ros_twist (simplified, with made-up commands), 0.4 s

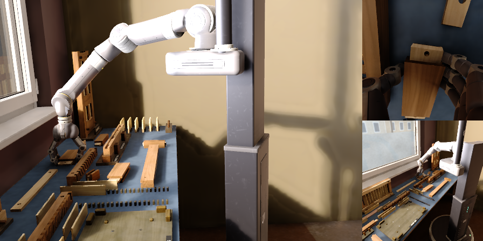R 731 65 26, 3 2 -100, 86 51 3, 69, tips 0 -46 175, 30 43 178, 0 46 178, -30 43 178. Base. Camera -411 1313 529, 40 -89 -21, -92 -40 -4

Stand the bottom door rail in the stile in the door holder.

twist: {linear: {x: 0.001, y: 0.000, z: 0.032}, angular: {x: 0.00, y: 0.00, z: 0.00}}
gripper: {position: 0.054}
thumb: {thumb_x: 0.000, thumb_y: 0.000, thumb_z: 0.000}
index: {index_x: 0.000, index_y: 0.000, index_z: 0.000}
middle: {middle_x: 0.000, middle_y: 0.000, middle_z: 0.000}
ring: {ring_x: 0.000, ring_y: 0.000, ring_z: 0.000}
cmd_vel: {linear: {x: 0.000, y: 0.000}, angular: {z: 0.000}}
